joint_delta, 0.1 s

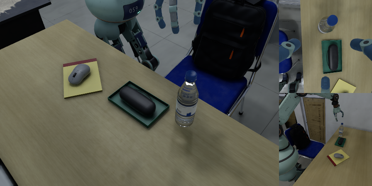R joints 30 33 67 6 50 86, 592 -336 1068, 33 -17 -93, -47 -88 -1, 94, tips 0 -55 146, 47 27 146, -48 28 147. Torso joints 267. Camera 936 -813 1409, -51 47 -73, 71 70 -4

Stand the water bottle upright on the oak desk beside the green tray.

done
